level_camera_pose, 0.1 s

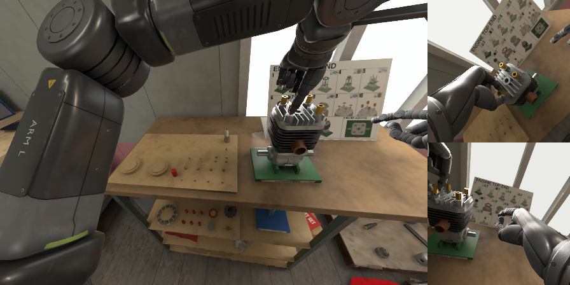R 358 231 232, -32 82 47, 30 -38 87, 0, tips 33 78 94, 29 110 121, 5 40 64, -10 38 59, -22 37 55. L 177 163 316, -10 99 5, -41 1 -91, 3, tips 16 -33 124, 17 -57 126, 7 -45 63, -10 -43 56, -22 -42 51. Base. Head 25 30. Camera 409, -5 64 77, 100 8 0
R590558308468582547530462587000t500500500i500500500m500500500r500500500l500500500 L544541329490599505459501409003t500500500i500500500m500500500r500500500l500500500 B500500500 E500500

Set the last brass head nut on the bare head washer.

R589558308468582547530462587000t500501500r500499500 L544541329490599505459500409004t500502500i500498500l501501501
